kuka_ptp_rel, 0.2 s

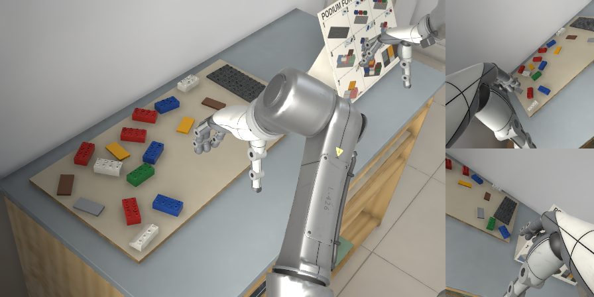R joints 78 60 -42 105 -112 96 -126, 607 -174 252, 0 0 -100, 100 0 0, 104, tips 9 -10 133, 25 112 135, 7 113 135, -11 113 131. L joints 50 87 -7 122 87 -96 47, 531 413 337, 0 0 -100, -100 0 0, 104, tips 9 10 133, 25 -112 135, 6 -113 135, -11 -113 131. Torso joints 573. Base. Camera 69 933 979, 52 -54 -66, -67 -74 9

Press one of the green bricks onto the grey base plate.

R: PTP_REL {A1 0.05, A2 0.05, A3 0.05, A4 0.16, A5 0.04, A6 0.08, A7 0.11}
L: PTP_REL {A1 -0.19, A2 0.16, A3 0.24, A4 0.11, A5 0.13, A6 0.07, A7 0.03}
SET_base({forward 32.6, left -11.8, turn_left -1.52})
